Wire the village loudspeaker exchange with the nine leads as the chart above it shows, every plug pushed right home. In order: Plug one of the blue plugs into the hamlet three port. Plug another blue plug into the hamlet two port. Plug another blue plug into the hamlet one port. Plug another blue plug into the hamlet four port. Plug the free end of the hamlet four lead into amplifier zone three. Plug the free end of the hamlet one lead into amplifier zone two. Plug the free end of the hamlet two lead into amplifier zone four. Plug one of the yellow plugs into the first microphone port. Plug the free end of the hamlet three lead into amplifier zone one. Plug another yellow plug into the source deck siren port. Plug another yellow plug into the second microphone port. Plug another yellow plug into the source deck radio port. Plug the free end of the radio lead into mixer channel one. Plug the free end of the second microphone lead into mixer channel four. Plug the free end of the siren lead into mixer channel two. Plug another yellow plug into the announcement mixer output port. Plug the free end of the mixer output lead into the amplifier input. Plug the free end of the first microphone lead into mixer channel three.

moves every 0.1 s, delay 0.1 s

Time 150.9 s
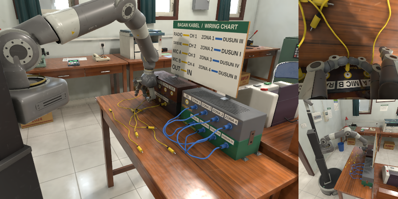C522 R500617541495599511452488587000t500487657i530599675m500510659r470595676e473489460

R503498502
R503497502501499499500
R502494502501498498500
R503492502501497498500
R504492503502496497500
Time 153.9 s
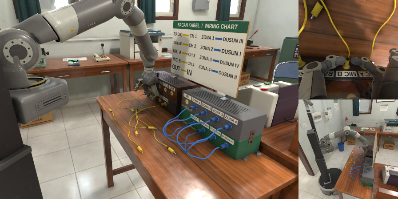C522 R503614543503599516445488583017t500478658i530622659m500519660r470623658e471485459

R496496498500499501500t500501500
R492490496500498501500
R483483491500493500500
R474478485500487499500e497473483
R467481480500480499500
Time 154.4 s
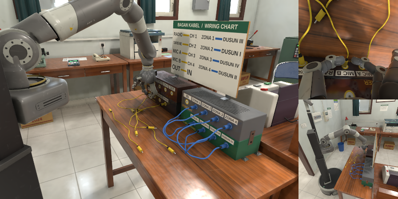C522 R499610541501599516441488580017t500479658i530624657m500519660r470624657e471480457

R465488477499475499500
R464495476499472499500
R464499476499472500500
R464500476500472500500
R465500476500472499500
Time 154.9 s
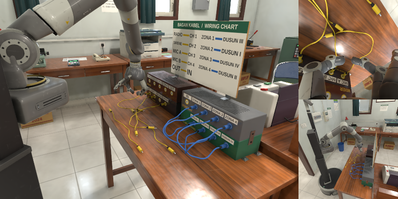C522 R480604529497599516411490544016t500479658i530624657m500519660r470624657e469468447

R465501476500472499500
R465502477500473500500
R467506478500473500500
R469510479500472499500
R472514482500475500500
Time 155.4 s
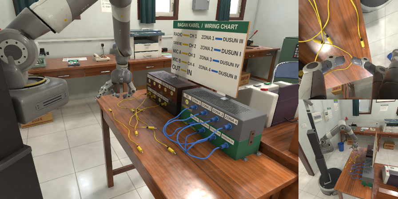C522 R458606515491599513401492486016t500479658i530624657m500519660r470624657e469463441

R477515485500479500500
R484513489500485500500
R489509493500490500500
R494505496500495500500
R498502498500498500500
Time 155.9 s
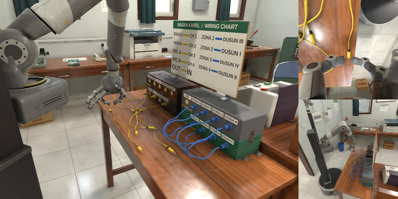C522 R449612509488599510410493457016t500479658i530624657m500519660r470624657e470466442

hold
hold
R499511499
R498521497499499501500
R499521499
